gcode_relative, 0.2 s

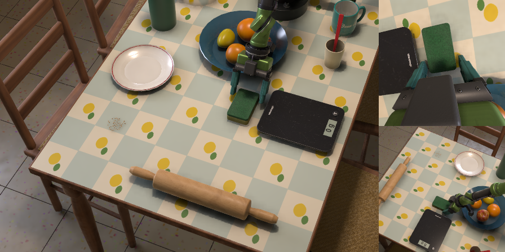R 444 38 778, 46 0 -89, -1 -100 0, 80. Camera 1575 419 2180, -54 -28 -79, -40 91 -5

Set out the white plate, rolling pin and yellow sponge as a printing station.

G91 G1 X1.2 Y-0.6 Z-6.6
